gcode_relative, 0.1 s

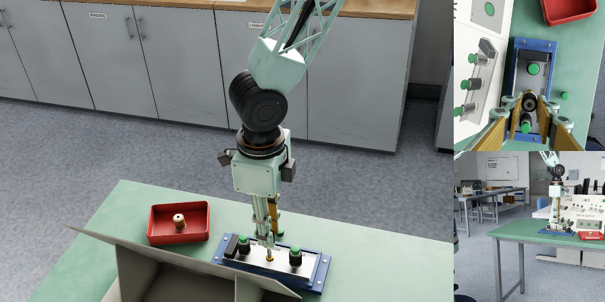R 686 487 110, 0 0 -100, -1 -100 0, 27. Camera 435 1161 921, 34 -70 -63, -93 -35 -11

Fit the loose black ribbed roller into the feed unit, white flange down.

G91 G1 X-0.3 Y1.1 Z-2.4 A0.0 B0.0 C0.0 S0.4
